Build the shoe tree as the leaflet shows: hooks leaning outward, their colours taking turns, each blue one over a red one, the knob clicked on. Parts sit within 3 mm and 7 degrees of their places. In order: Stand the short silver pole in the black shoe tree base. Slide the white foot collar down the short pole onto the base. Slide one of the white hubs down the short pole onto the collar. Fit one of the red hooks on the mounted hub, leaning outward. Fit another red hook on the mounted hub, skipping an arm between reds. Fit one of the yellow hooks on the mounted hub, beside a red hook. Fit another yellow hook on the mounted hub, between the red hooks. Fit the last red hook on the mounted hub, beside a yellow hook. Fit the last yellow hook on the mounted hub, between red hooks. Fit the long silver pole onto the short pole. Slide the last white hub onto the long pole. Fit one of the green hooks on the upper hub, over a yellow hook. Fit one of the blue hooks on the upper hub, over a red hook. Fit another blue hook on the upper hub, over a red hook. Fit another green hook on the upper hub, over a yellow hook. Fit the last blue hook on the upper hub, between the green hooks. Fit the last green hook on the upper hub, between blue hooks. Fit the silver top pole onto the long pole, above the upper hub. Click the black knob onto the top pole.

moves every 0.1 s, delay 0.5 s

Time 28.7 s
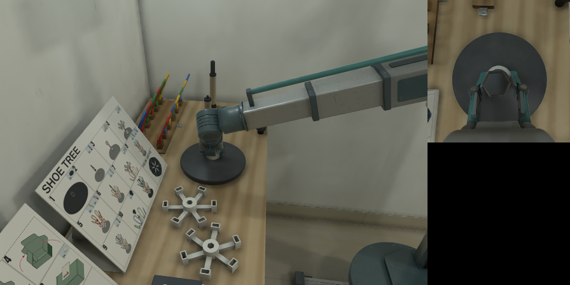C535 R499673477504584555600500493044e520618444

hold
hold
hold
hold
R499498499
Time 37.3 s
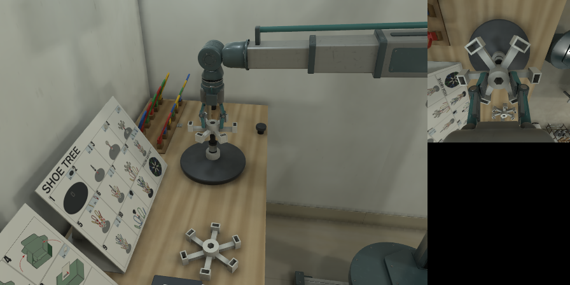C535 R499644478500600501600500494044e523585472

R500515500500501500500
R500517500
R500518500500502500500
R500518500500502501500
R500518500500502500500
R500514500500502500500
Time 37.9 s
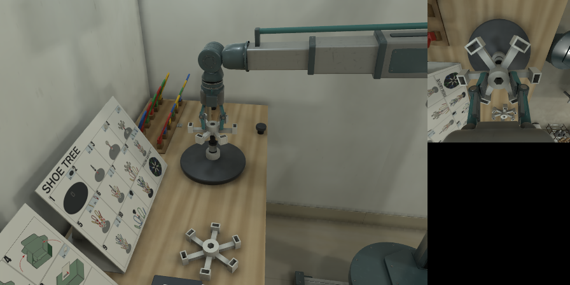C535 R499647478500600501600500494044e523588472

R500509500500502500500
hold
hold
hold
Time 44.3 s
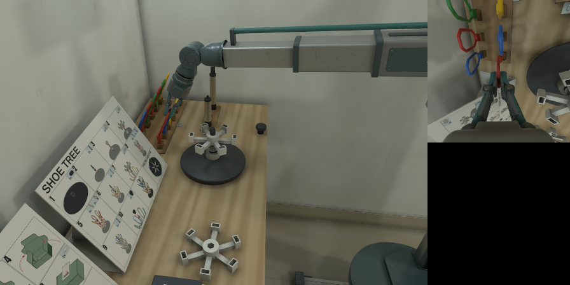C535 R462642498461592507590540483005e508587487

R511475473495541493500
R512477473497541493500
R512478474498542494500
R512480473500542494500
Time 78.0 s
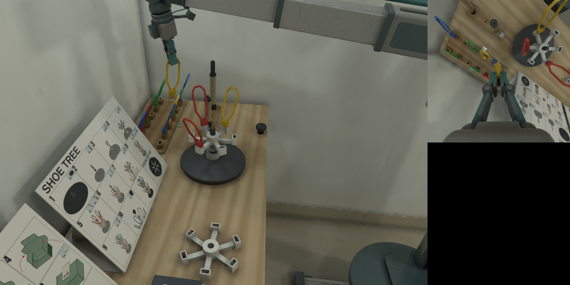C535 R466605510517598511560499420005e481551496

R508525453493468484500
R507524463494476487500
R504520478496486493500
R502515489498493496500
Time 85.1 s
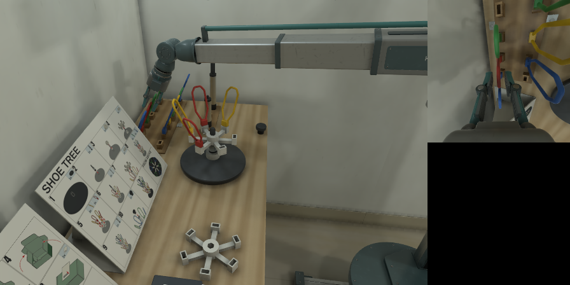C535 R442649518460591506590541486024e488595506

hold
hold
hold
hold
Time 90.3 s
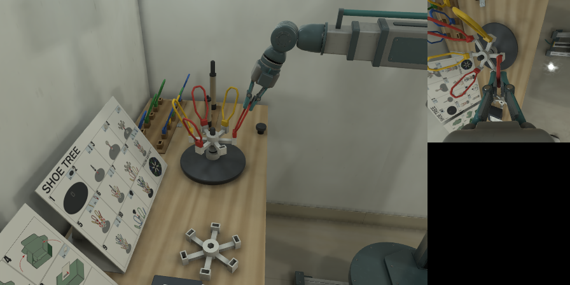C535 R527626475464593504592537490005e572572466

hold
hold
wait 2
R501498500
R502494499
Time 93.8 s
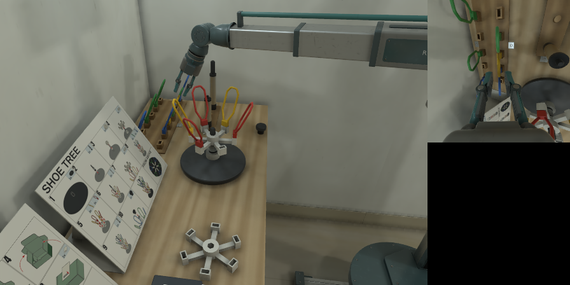C535 R470641530460592506591540487024e515587516

R495511501
R494515501
R493516501
R493516501
R494513501
R495510501
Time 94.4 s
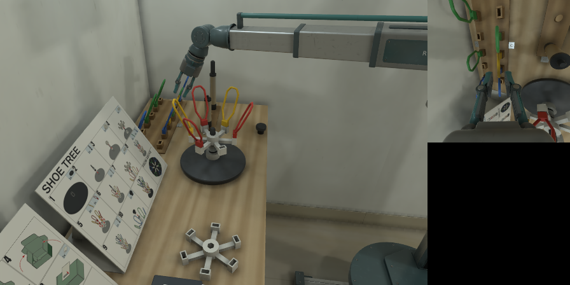C535 R469642530459591506590541487024e515589516

hold
hold
hold
R500500500500500500476
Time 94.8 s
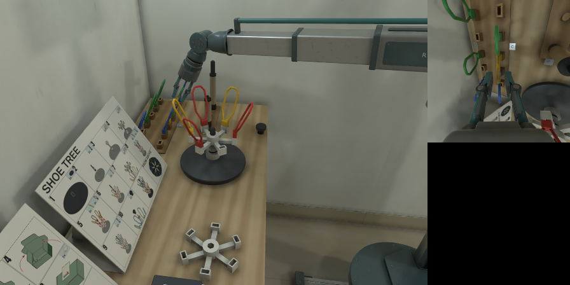C535 R467648530459591506590541487024e512593516

hold
hold
hold
hold
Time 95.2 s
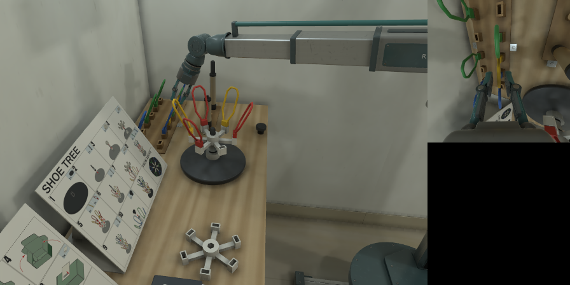C535 R466649531459591506590541487024e512594517

hold
hold
hold
hold
hold
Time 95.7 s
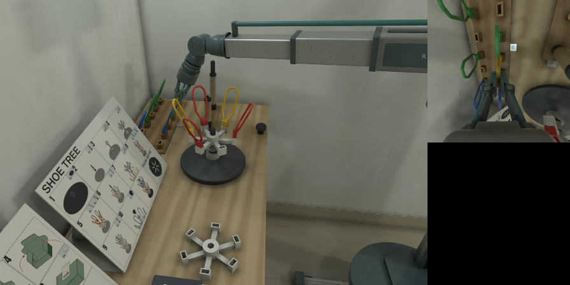C535 R466649531459591506590541487006e512594517

R500498500
R500494500
R500488500
R500481500
R500473499500502500500
R501464498500503499500
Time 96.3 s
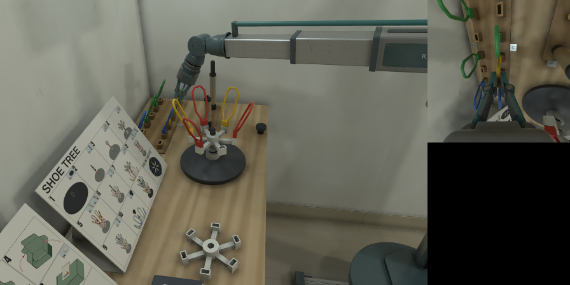C535 R466649531459591506590541487005e512594517

R501450495499507499500
R502439490499510498500
R504432481498513498500
R507432471499515497500
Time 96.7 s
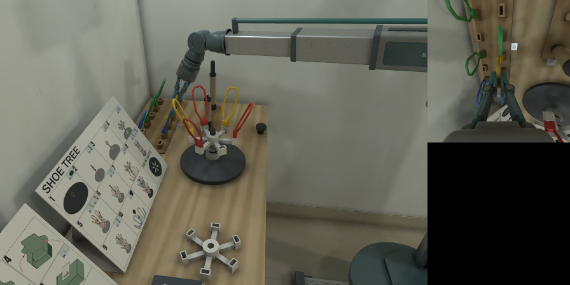C535 R466643531459591506590541486005e512590516

R510440460499517497500
R513449452499518497500
R518459444499519498500
R522465439499520498500
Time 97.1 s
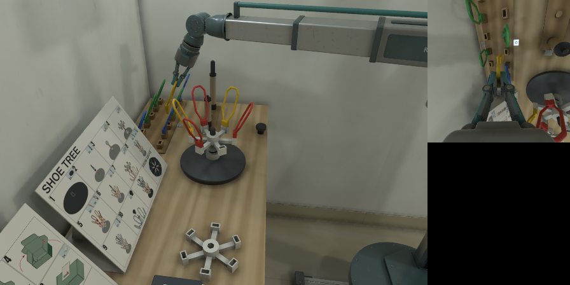C535 R467623527462592509589539476005e511573512

R528471435499521498500
R533475435499522499500
R539480437500522499500
R542485440500522499500
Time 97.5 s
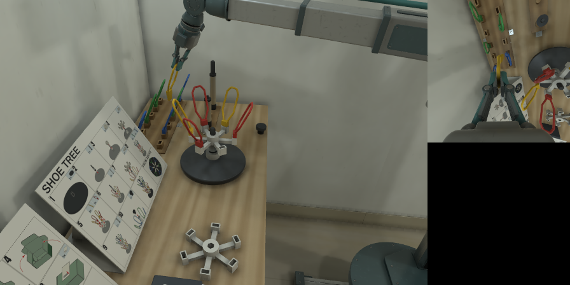C535 R472606511467593515583536457005e513557496

R545494442500521499500
R545503443500520500500
R545514443501519500500
R544525444501519500500
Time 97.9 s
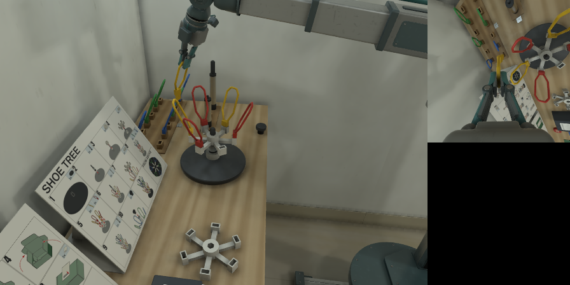C535 R481599492472594521572535440005e521549474

R541536445501517500500
R537544449501516501500
R529544458501512501500
R521538470501508501500
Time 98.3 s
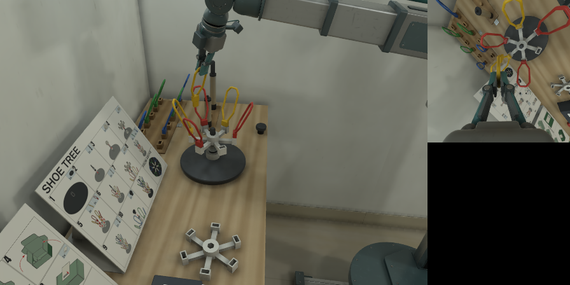C535 R497600471479593529555535424005e532549454

R512527483500504500500
R505519492
R501510497
hold
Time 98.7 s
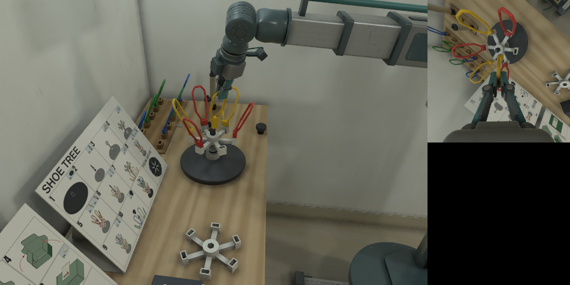C535 R508611456483593533541537417005e543560437

hold
hold
R500501500501501500500
R500503500
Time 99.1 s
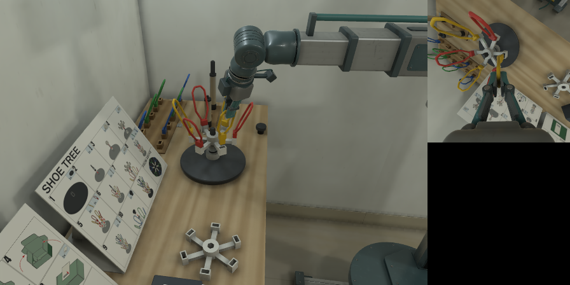C535 R511619452484593534538537416005e545567433

R500506500
R500508500
R500509500
R500510500
R500511500
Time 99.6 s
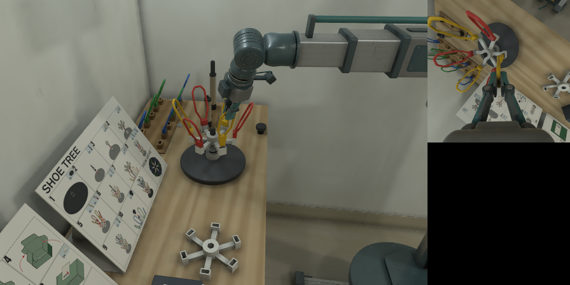C535 R511620452484593534538538415005e545567433

R500511500
R500509500
R500507500
hold
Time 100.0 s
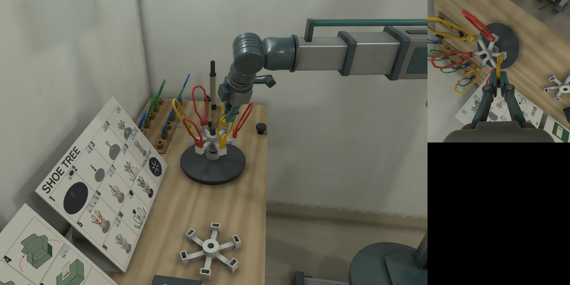C535 R511623452484592535538538416005e545570432

hold
hold
hold
R500500500501500500518
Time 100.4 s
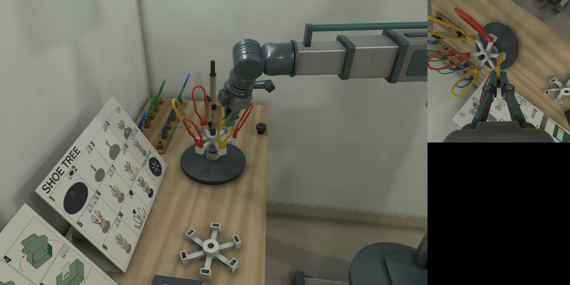C535 R511626452484592535538538416005e545573432

hold
hold
hold
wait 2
R500499500
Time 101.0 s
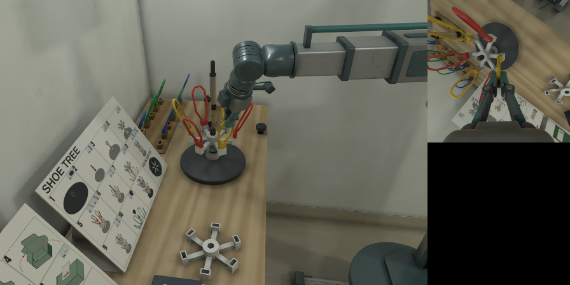C535 R511626452484592535538539416008e545573432

R500496499
R501491497
R503485494
R504480493
R504479492
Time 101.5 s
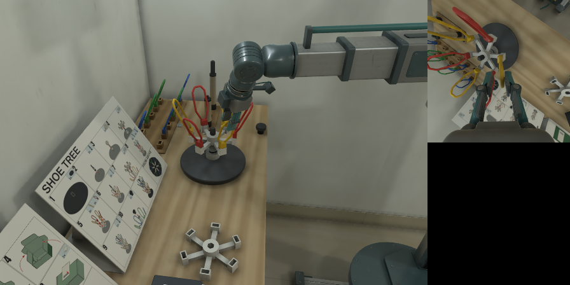C535 R511626452484592535538539416024e545573432

R502479501499501500500
R500479516498502500500
R497478536497503500512
R496478552496505500500
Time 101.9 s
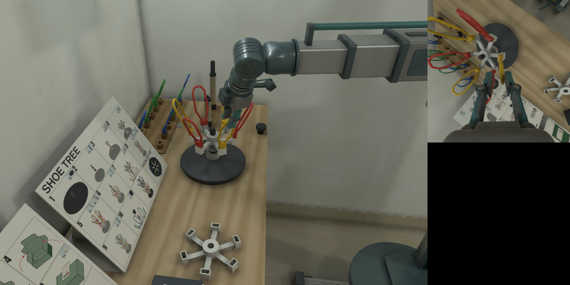C535 R512621450484592535538539416024e545570431

R494477563495506500500
R493478571493508500500
R492481576492509501500
R492485578492511500500
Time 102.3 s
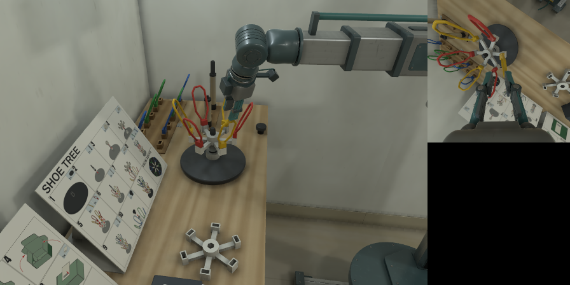C535 R512615454485593534536537415024e545563434

R492491576492511500500
R492498573492511499500
R491505572492511499500
R491510573492512499500
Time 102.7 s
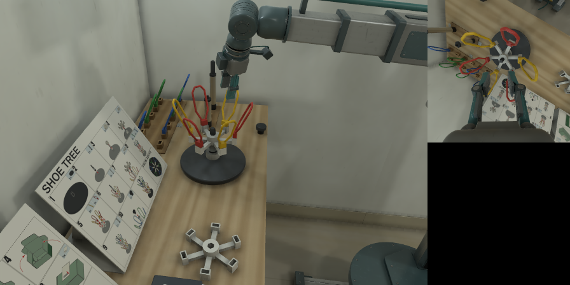C535 R510608476487595528529531409036e541556456

R491513575492512499500
R491514576492512499500
R492514576492512498500
R491514576492512498500
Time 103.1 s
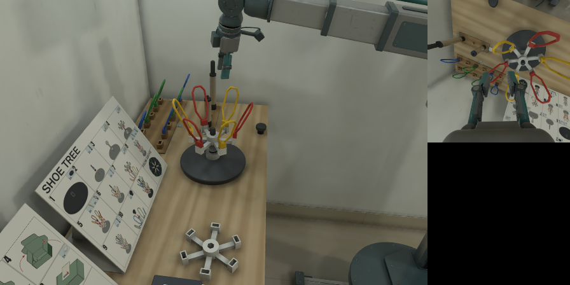C535 R507606500491598520518522404036e536553481

R491514577493511498500
R491514577494510498500
R492514576494509498500
R492515574495508498500
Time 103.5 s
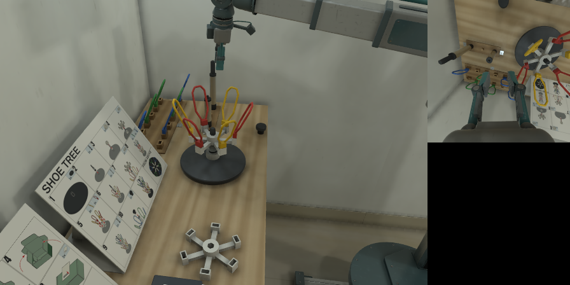C535 R504611525495599512504512401036e530556507

R493515564496507498500
R495515550497505499500
R497514531
R498512515
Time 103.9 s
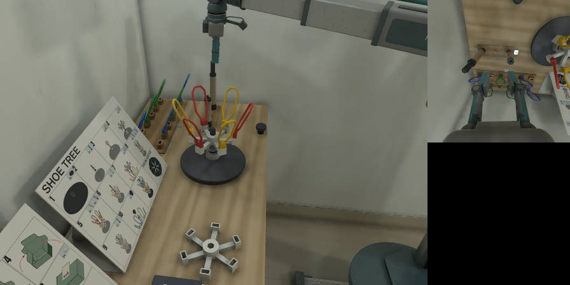C535 R501615550498600504492504400036e523560534

R499510506
hold
hold
hold
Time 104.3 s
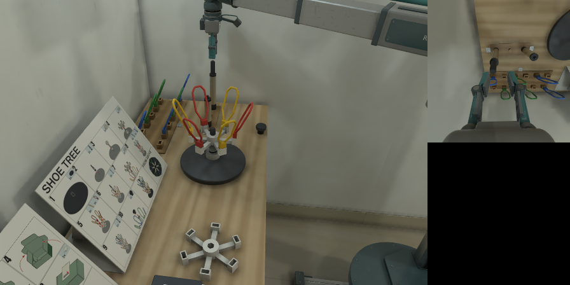C535 R499620568500600500486500401036e520564553

hold
R501503499
R501507499500500499500
R501512499
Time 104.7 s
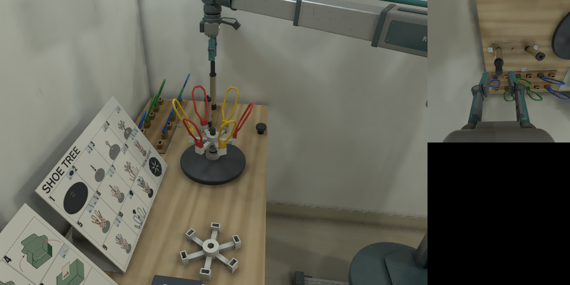C535 R499623570500600500486500401036e519566555

R500515500
R500518500
R500519500
R500519500
R500518500
R500514500
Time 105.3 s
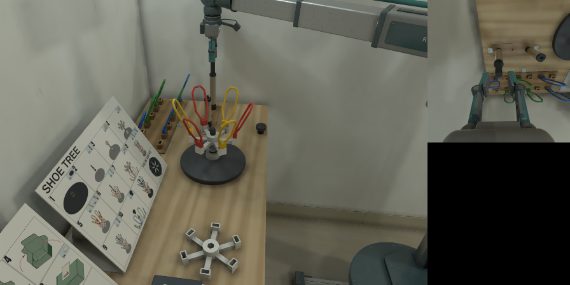C535 R499625569500600500486500401036e519569554

R500510500
R500506500
hold
hold
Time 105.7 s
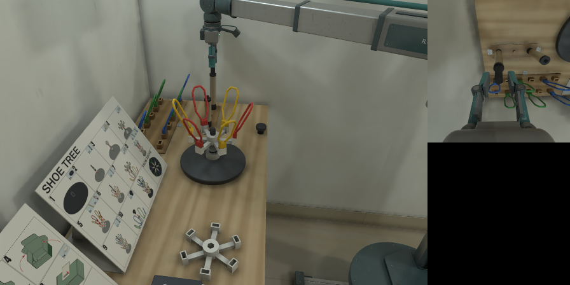C535 R499632569500600500486500401036e519574554

R500500500500500500464
hold
hold
hold
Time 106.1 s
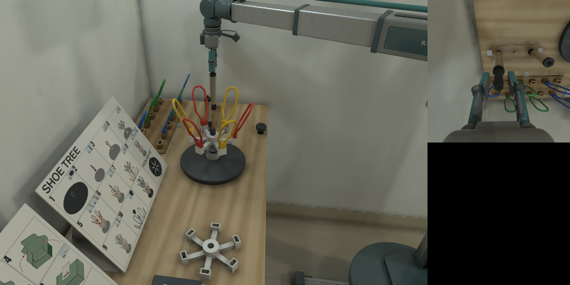C535 R499634569500600500486500401036e519577555

hold
hold
hold
hold
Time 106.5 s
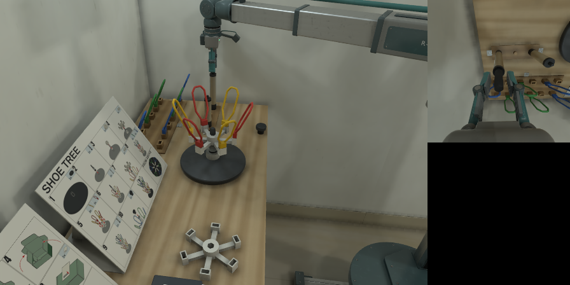C535 R499634569500600500486500401016e519577555

R500498500
R500495500
R500489500
R500484500
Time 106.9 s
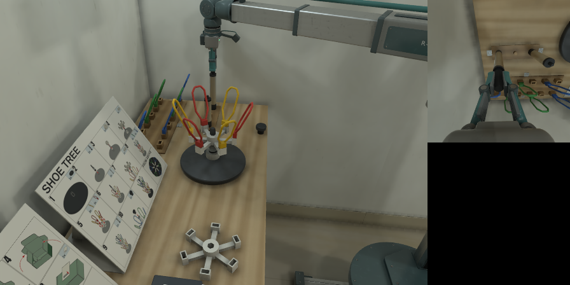C535 R499634569500600500486500401015e519577555

R500476500
R500468498
R501456493
R501446486
R502441474500499500500
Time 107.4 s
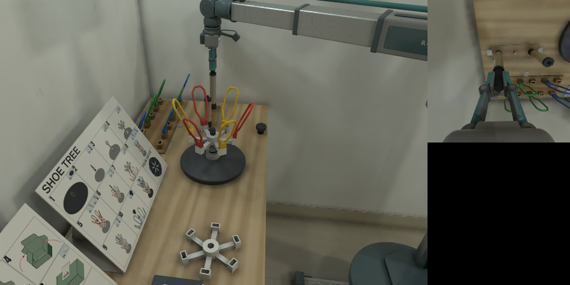C535 R499632569500600500486500401015e519574554

R503442463
R504448451500498500500
R504455442
R504462436500498500500
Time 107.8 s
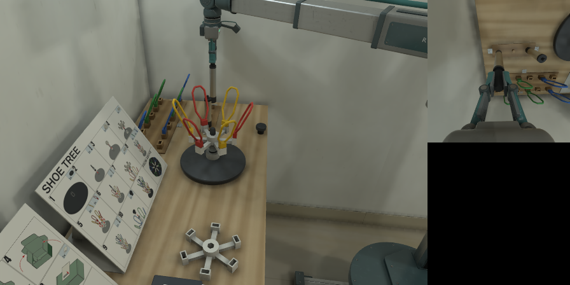C535 R499622568500600500486500401015e519563553

R504467432500498500500
R504472430500498500500
R504474429
R503476427499498500500
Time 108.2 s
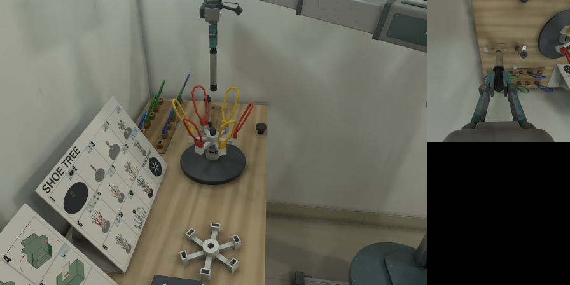C535 R500601554500600500487500401015e521547540

R502477427499498500500
R500482429
R498488432500498500500
R496498434
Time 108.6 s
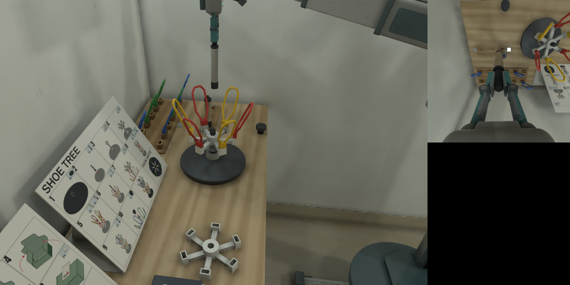C535 R501592534500600501489501401015e523539519

R495509434
R494520436499499500500
R494527441499499500500
R496529453
